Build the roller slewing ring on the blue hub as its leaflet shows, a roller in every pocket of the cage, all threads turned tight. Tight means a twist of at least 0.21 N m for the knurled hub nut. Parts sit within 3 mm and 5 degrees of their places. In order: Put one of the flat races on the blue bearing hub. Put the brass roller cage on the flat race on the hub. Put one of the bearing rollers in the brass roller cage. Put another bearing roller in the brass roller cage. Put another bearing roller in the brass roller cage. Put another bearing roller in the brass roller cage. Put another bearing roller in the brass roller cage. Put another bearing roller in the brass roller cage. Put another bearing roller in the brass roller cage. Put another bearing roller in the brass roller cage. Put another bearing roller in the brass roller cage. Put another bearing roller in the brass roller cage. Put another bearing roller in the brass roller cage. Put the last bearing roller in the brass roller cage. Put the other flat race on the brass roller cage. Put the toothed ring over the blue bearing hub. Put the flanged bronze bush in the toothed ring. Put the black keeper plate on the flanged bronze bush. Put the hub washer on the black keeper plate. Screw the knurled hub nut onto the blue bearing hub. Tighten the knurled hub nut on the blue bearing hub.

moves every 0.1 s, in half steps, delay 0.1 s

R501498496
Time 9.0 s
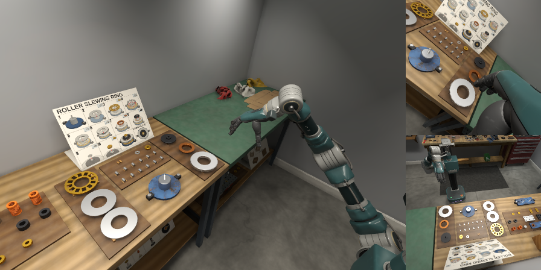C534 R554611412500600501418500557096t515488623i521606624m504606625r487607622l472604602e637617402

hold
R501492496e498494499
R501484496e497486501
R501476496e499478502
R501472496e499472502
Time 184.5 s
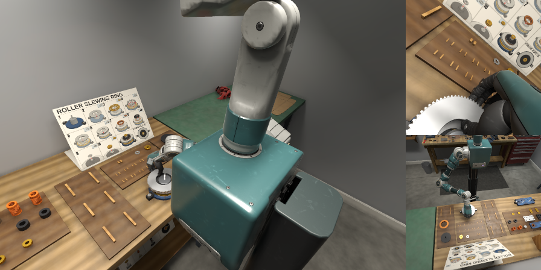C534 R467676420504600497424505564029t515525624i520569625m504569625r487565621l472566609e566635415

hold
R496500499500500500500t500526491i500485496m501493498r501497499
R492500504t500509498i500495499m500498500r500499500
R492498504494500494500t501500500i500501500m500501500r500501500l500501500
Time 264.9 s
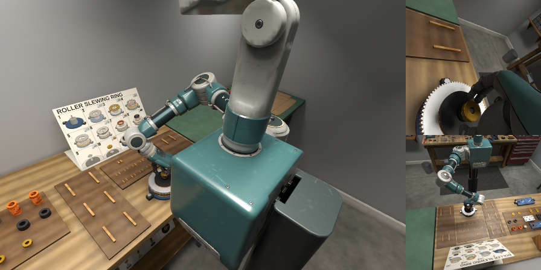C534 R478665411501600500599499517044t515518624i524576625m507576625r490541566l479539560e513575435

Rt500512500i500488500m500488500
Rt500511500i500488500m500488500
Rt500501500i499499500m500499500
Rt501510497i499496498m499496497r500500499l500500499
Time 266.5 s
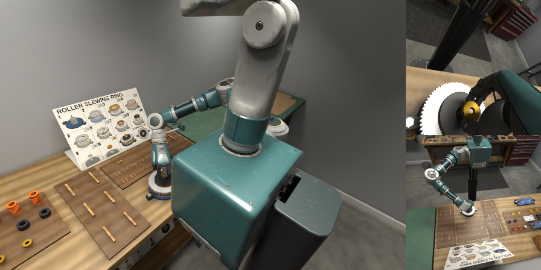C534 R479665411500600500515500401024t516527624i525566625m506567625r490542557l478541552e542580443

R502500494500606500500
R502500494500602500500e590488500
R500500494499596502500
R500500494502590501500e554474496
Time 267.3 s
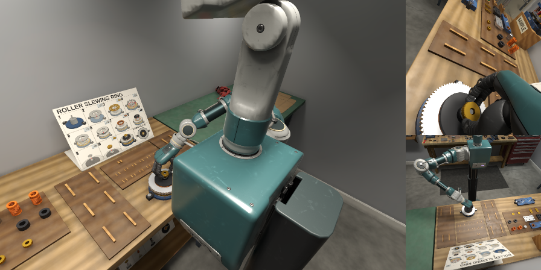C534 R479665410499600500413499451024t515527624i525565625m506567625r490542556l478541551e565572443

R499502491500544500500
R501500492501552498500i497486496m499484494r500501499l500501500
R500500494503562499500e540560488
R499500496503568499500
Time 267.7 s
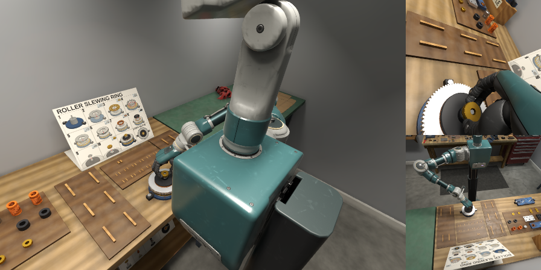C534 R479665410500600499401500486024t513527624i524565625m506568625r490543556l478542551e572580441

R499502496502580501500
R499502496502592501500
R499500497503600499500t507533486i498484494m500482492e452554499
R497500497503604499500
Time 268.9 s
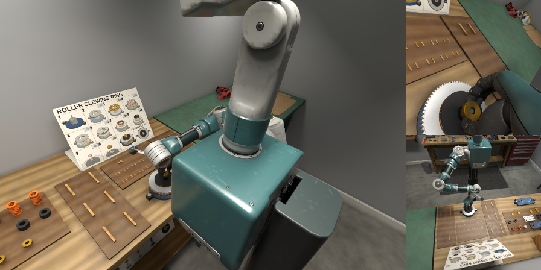C534 R478665410499600501533500594024t515528623i525566625m506568625r490543556l478542551e532602437

R501498498501512498500
hold
Rt504531488m500484494
Rt502516495i498492498m500492497
Rt499500500i500501500m499500500
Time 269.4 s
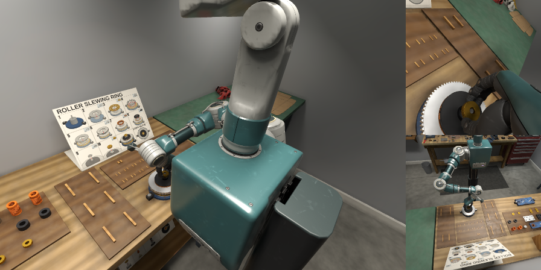C534 R478665410500600501538499593025t516527624i525566625m506568625r490543556l478542551e530602437

Rt500499500m500501500
Rt500499500i500502500m500502500
Rt500499500i500502500m500502500
Rt500498500i500503500m500503500
Rt500491500i500508500m500508500r500499502l500500502
Rt500492500i499506500m500506500r500498506l500499504
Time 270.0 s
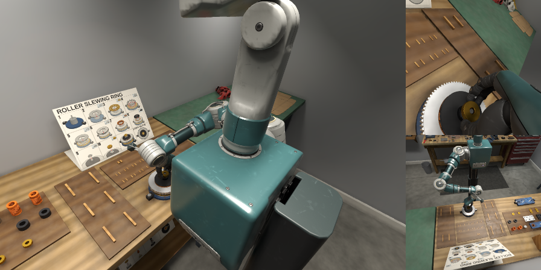C534 R478665410500600501538499593032t515524624i525570625m506572625r490543556l478542551e530602437

Rt500495500m500503500r500499505l501497504
Ri499501500r500499503l501498505
R501500496500474500500r500498504l500500503
R501500496500434500500l500501503e529462520
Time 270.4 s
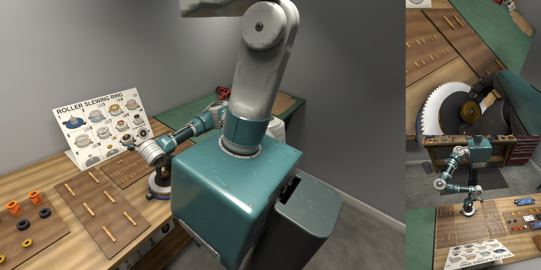C534 R478665410500600501537499593043t515518624i524575625m506576625r490541561l478539556e531601437

R502498494502404501500l501500502
R502498494502396501500r500500502l501500501
R502498494500394500500r500501501e581444524
R502498494499394502500r500501501l500499501
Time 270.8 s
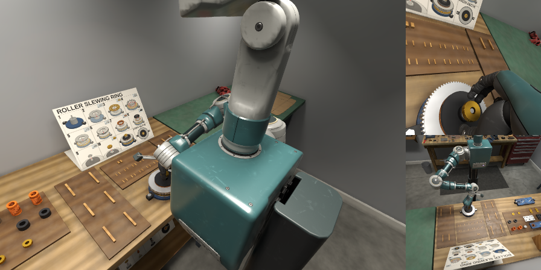C534 R478665410500600501472499596043t515518624i524575625m506576625r490539565l479540559e543591442

R502498494499396502500r500501501e601446512
R501500496500396500500
R501498498500394500500e589444499
R501498498499394502500
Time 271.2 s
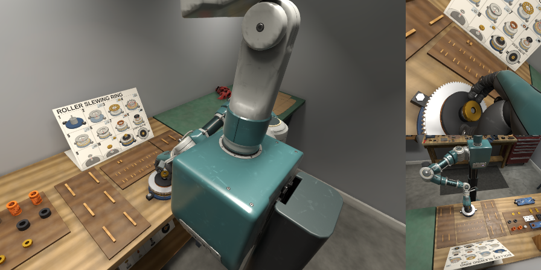C534 R478665410500600501414500550043t515518624i524575625m506576625r490540566l478539560e561580443

R500498500499412502500
R498498499497438501500
R498498499497454501500e483450501
R499500497499460502500
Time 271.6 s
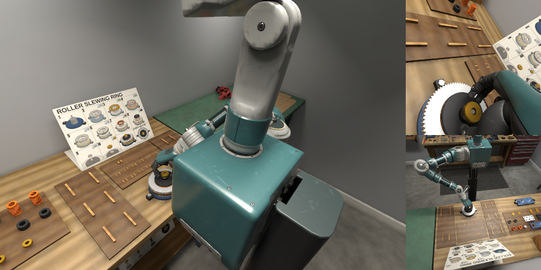C534 R478665410499600500400499496043t515518624i524575625m506576625r490540566l478539560e564570443

R501500498500460500500e462448500
R503500499501464498500e473466500
R500498500500468500500e484484499
R501500498500470500500e494496500
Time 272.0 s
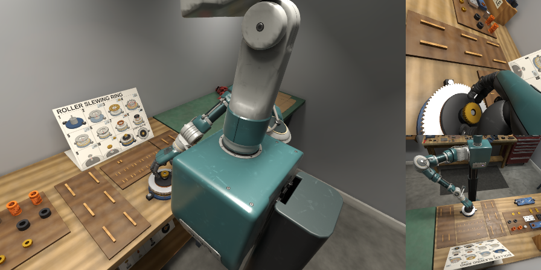C534 R479665410500600500405500469043t515518624i524575625m506576625r490540566l478539560e559564443

R501500498500472500500e487494500
R499500496502472501500e496506501
R497500495502472501500
R500500494500472500500
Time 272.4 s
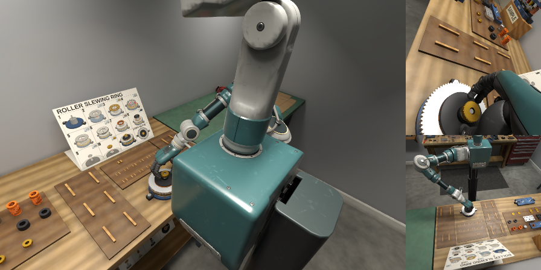C534 R478665411499600501413500451043t515518624i524575625m506576625r490540566l478539560e558565443

R504498495500472500500
R503498497500454500500
R501500496500432500500
R501500498500414500500e472552502
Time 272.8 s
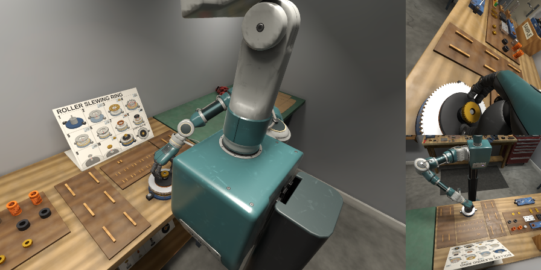C534 R479665410500600500430500429043t515518624i524575625m506576625r490540566l478539560e560574443

R499498497500402500500
R499498497500396500500e424522501
R499498497500394500500
R498500499500394500500e402506492
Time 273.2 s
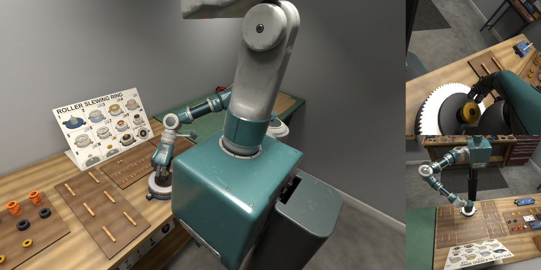C534 R478665410500600499492499400043t515518624i524575625m506576625r490540566l478539560e546580444

R500502500502394501500
R500498500502394501500e407496483
R501498498503394499500
R498498499503394499500e423492477
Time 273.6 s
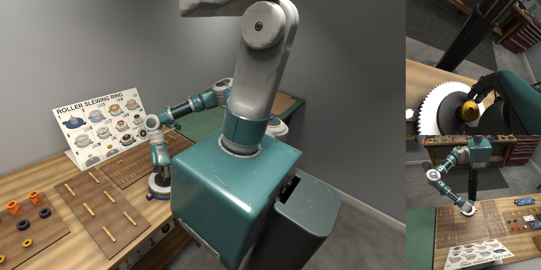C534 R478665411500600499562499422043t515518624i524575625m506576625r490540566l478539560e528579441

R500500500503394499500e430488475
R500498500502396501500
R498498499502396501500e448478479
R499500497502410501500
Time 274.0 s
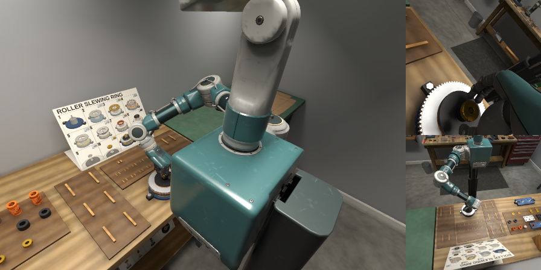C534 R478665411500600499599500485043t515518624i524575625m506576625r490540566l478539560e516576436

R499498497503448499500
hold
hold
hold
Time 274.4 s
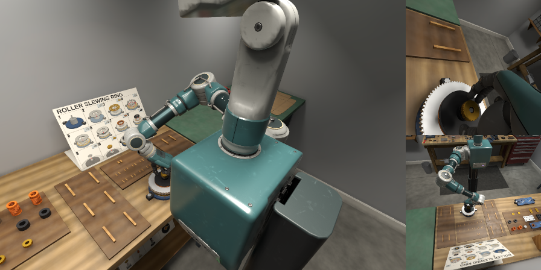C534 R478665411501600501598499518043t515518624i524575625m506576625r490540566l478539560e513575435

hold
Rt500501500i500499500m500498500
R501498498t500507500i500493500m500493500
Rt500511500i500488500m500488500
Rt500511500i500488500m500488500
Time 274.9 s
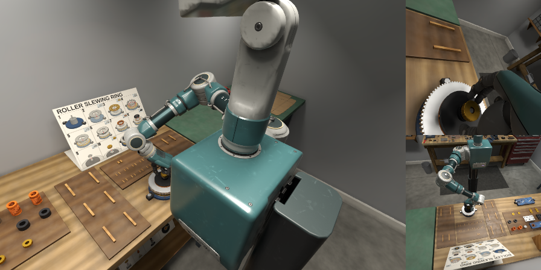C534 R478665411501600501598499517036t515521624i524572625m506572625r490540566l478539560e513575435

Rt500509500i500498500m501500500
Rt500506499i499497499m500496498r500500499l501500499
Rt502520493i498491496m500490495r500500497l501501498
R501500498500506500500t503531487i497483494m499482492l501500497
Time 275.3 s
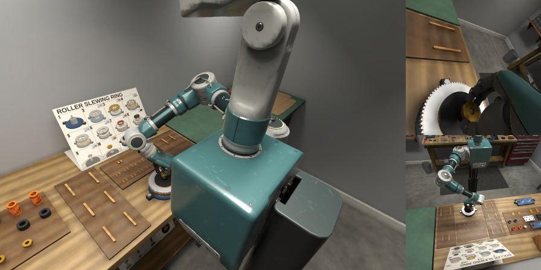C534 R478665411501600501599499517027t515527625i524568626m506570626r490540566l479539559e513575435

R501500496499542502500t503531487i497483494m499482492r500500497l501500497
R501500496500580500500t502525491i498485496m499483494r500500497l501500497e533514515
R504500495500600500500t501521493i498486497m500485495r500500497
R502500494500604500500r500500497l500500498e552516521
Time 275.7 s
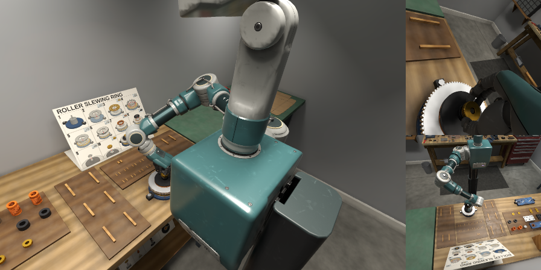C534 R478665412501600500598499480025t516528624i524566625m505569625r490540562l479539555e518578438

R502500494499606502500t501524492i498486496m500485495r500500497l500500498
R500500494499606502500t502529489i498485495m500484494l500500498e575514522
R500502494500604500500t502532487i497483494m499482493r500501497l500501498
R500502494500604500500t502534486i497483494e583504516
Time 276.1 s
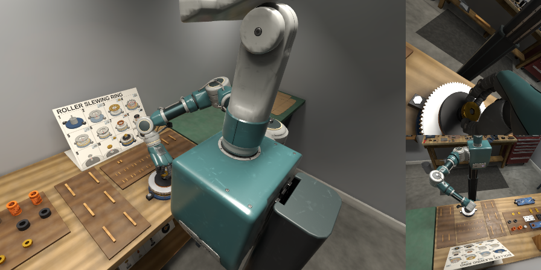C534 R479665411500600500558500418025t516527624i524565625m506568625r490540559l479539553e533580442

R500500494499604502500l500501499
R500500494499604502500r500501499l500501499e594496509
R500500494500606500500
R499500496502604501500e589488499
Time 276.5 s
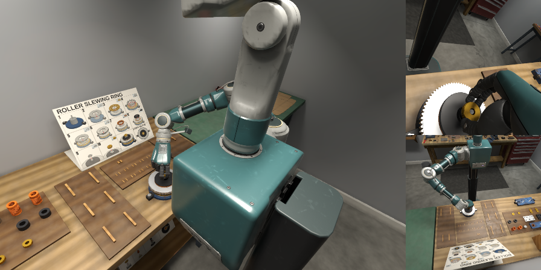C534 R479665411500600499487499401024t516527624i524565625m505567625r490541557l478541551e552579444

R497502495502596501500r499502499l500501499
R497502495499590502500e552476496
R497502495499578502500t501531488i498486495m501484494
R497502497500562500500t502534486i498484495m501483493
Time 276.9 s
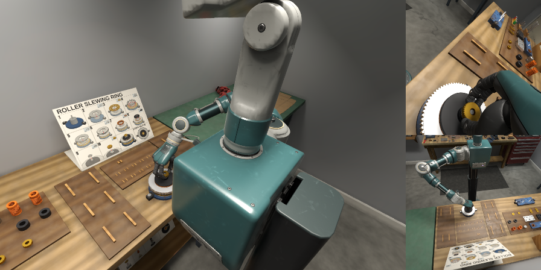C534 R479665410500600500427499431024t516527624i524565625m505567625r490543556l478542551e563574443

R499502496500550500500e513486498
R499502496500544500500i497485495
R500502494500544500500
R500502494501552498500
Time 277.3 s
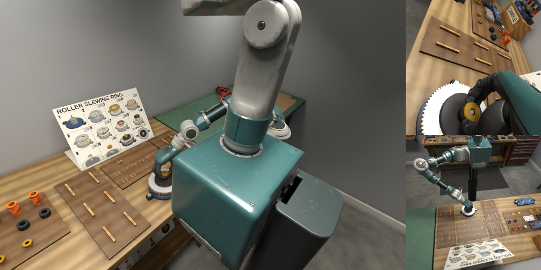C534 R479665410499600499408499461024t514527624i525564625m507567625r490543556l478542550e566573442

R499502496503562499500e553576485
R501502498503566499500t506535486
R501502498503576499500
R499502497503590499500t508534486m498480492
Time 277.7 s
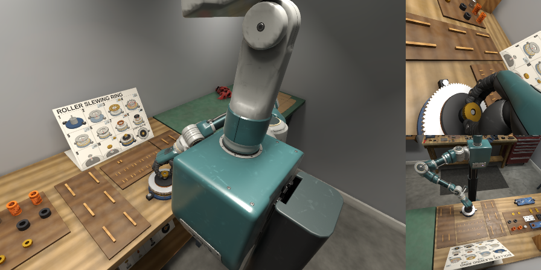C534 R478665410500600500400500503024t512527624i524564625m507568626r490543556l478542550e573586440

R498500499502602501500e458554499
R500500500502606501500
R501502498502608501500e413560497
R501502498501608498500
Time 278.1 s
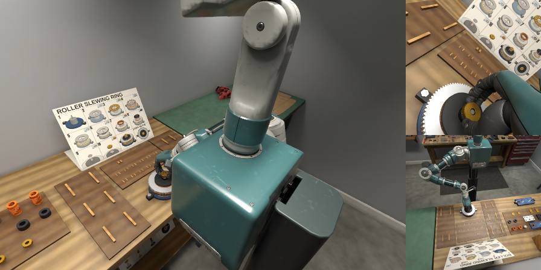C534 R478665410498600500426499568024t515527624i524564625m505568625r490543556l478542550e561598440

R501502498501606498500
R503500499501606496500e409562475
R503502499499604496500e412534480
R501502498499600496500e399476495
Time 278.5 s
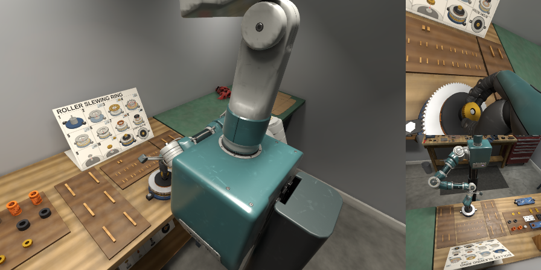C534 R477665410498600500492499600024t516527624i524565625m505567625r490543556l478542550e542609436

R503500499501580496500e414446506
R503498497501544496500
R503498497
Rt502528489i498487495m501485494
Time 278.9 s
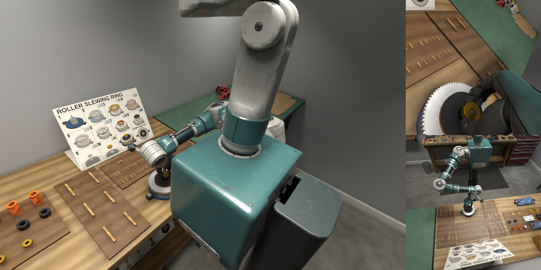C534 R477665411499600501537499593024t516527624i524565625m505567625r490543556l478542550e531602437

R503500497501500498500t501527490i498487496
R501500496t500516495i499493498m501492497
Rt500502500i500499500m499499500
Rt500499500i500501500m499501500
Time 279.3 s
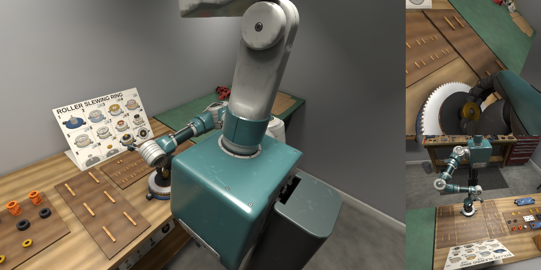C534 R478665411500600501537499593026t517526624i525566625m506568626r490543556l478542550e531602436

Rt500499500i499501500m499501500
Rt500499500i499502500m499502500
Rt500498500i500502500m500502500
Rt499492500i500508500m500507500r500499502l500499501
Ri500509500m501507500r500498506l501498505
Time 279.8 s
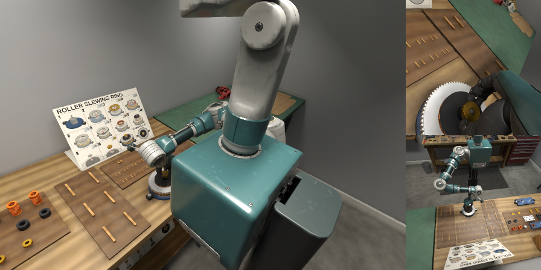C534 R478665411500600501537499593034t517522624i524570626m505572626r490543556l478542551e531602436

Rt498495500i499506500m501504500r500499504l500498504
Rr500497505l501498506
R501498496500482500500r500498504
R501500496500442500500l501500504e524468516
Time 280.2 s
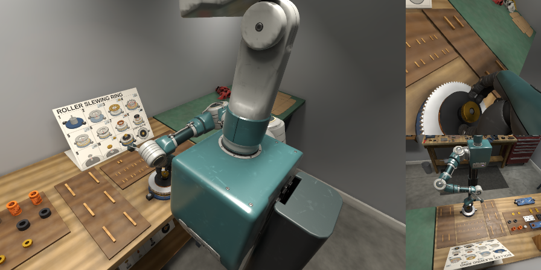C534 R478665410500600501533499594044t515517624i523576626m506576626r490539562l478539557e531602437

R502500494499410502500l501500502
R502498494499398502500r500500502l500500502e563444526
R502498494500396500500
R501498496502394501500r500501501e589446518
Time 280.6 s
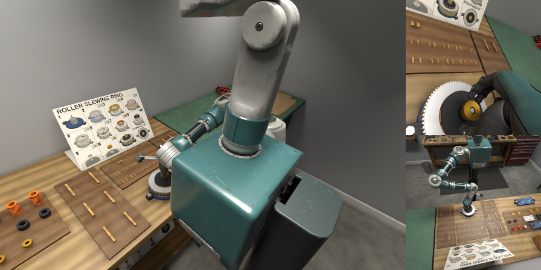C534 R478665410500600501466499594044t515517624i523576626m506576626r490539565l478539560e542592442

R502498494500394500500r500501501
R502498494499394502500e601446505
R501498498499396502500
R501498498499396502500e573446496
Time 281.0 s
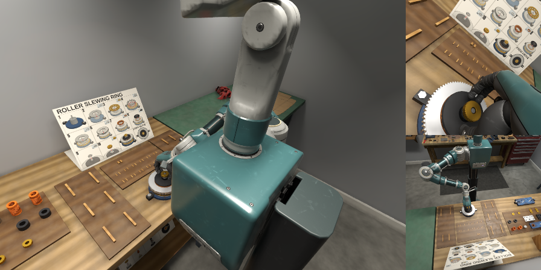C534 R478665410500600501411499545044t515517624i523576626m506576626r490540566l478539560e561581443

R501498498499406502500
R498498499499430502500
R498500499497452501500e487454500
R499500497498460499500
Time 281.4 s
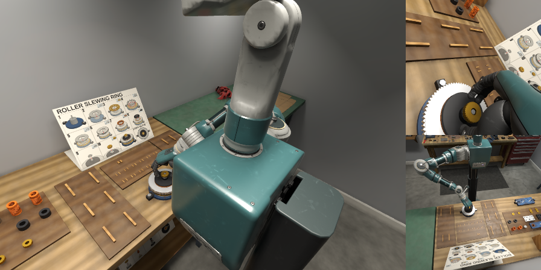C534 R479666410499600500400499493044t515517624i523576626m506576626r490540566l478539560e564571443

R501498498500462500500
R501498498500462500500e473462500
R501500498500466500500e485484500
R500500500500472500500e492494499
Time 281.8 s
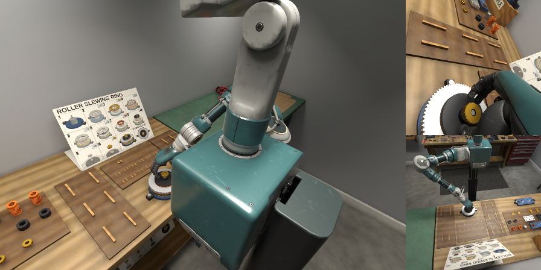C534 R479665410499600500406499467044t515517624i523576626m506576626r490540566l478539560e559564443

R501500498502474501500e487492500
R499500496502474501500e496502501
R499500496500472500500
R502500494500472500500
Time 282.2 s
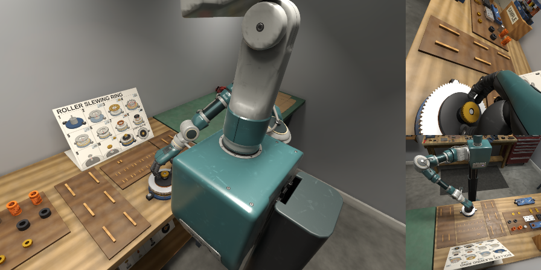C534 R478666410499600500413499450044t515517624i523576626m506576626r490540566l478539560e558565443

R502498494500472500500
R501498496500464500500e523554501
R501500498500442500500
R502500501500420500500
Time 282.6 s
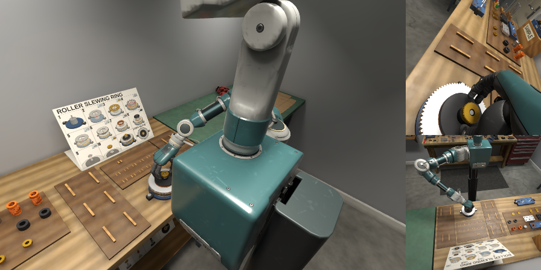C534 R479666410500600500431500428044t515517624i523576626m506576626r490540566l478539560e562574443

R499498497500406500500
R499498497500398500500
R499500497502394501500e412510499
R499500497502394501500
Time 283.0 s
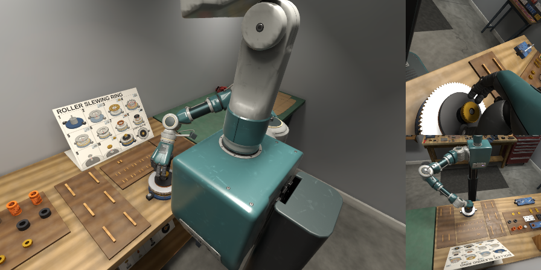C534 R479666411500600499494499400044t515517624i523576626m506576626r490540566l478539560e548580444

R499498497500394500500e407502489
R503500499500394500500
R500500500502394501500e416496481
R500500500503396499500
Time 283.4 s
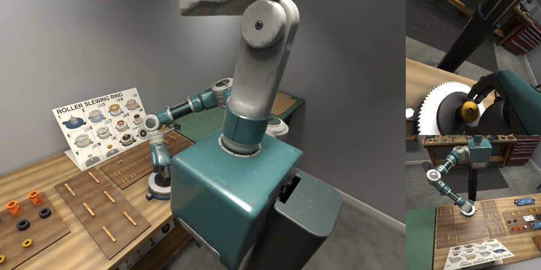C534 R478666411500600499564499423044t515517624i523576626m506576626r490540566l478539560e530580441

R498498499503396499500e424484476
R498498499503394499500
R498498499502394501500
R501500498502400501500e456482482
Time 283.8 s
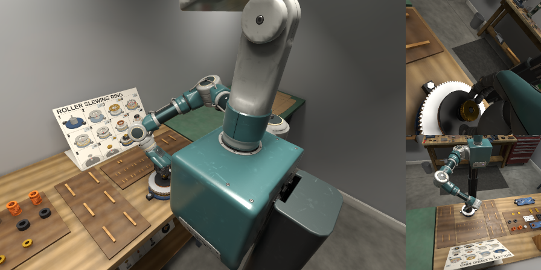C534 R478665411501600500599499488044t515517624i523576626m506576626r490540566l478539560e516578437

R501498498502434501500
R501498498502472501500
hold
hold
